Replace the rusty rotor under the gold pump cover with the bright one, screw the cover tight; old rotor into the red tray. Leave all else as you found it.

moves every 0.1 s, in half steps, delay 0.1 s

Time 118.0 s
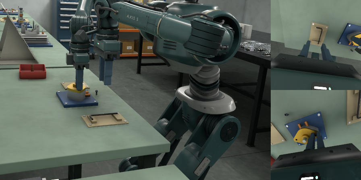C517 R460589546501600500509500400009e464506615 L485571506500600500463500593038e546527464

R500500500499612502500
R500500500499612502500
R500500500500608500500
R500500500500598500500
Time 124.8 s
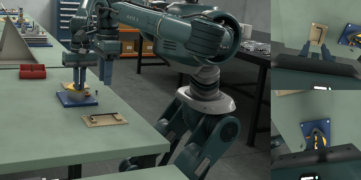C517 R460590546501600500410500456009e470499612 L485571506500600500463500593038e546527464

R500500500502468501510
R500500500502434501507
R500500500500410500500
R500500500500396500500
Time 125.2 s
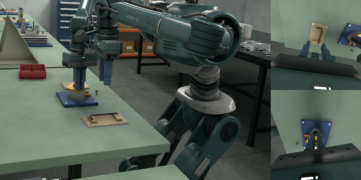C517 R460590546500600500436500423009e467502613 L485571506500600500463500593038e546527464

R500500500500390500500
R500500500500388500500
R499502502500390500500
R500502500500388500500
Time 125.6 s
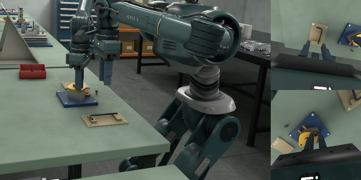C517 R460590546500600500503500400016e464506615 L485571506500600500463500593038e546527464

R500500500501390498500e489518507
R500500500501390498500
R500500500500390500500
R500500500500390500500
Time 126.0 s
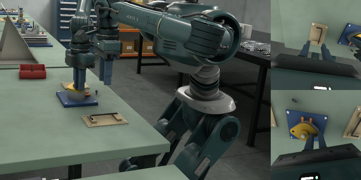C517 R460590547500600500582500443016e461512617 L485571506500600500463500593038e546527464

R501500498500388500500
R500500500500388500500
R500500500500388500500e494514504
R500500500500390500500
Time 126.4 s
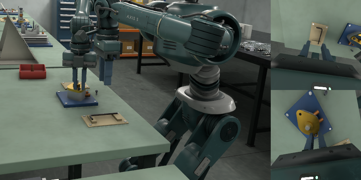C517 R460590547500600500599500512016e459515618 L485571506500600500463500593038e546527464

R500500500500390500500
R500500500500390500500
R500500500500388500500
R500502500500388500500e497510501
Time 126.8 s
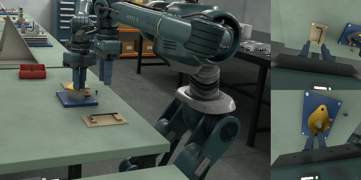C517 R460590547500600500558500581016e458519619 L485571506500600500463500593038e546527464

R500500500500390500500
R500500500502390501500
R500500500502388501500
R500500500500388500500
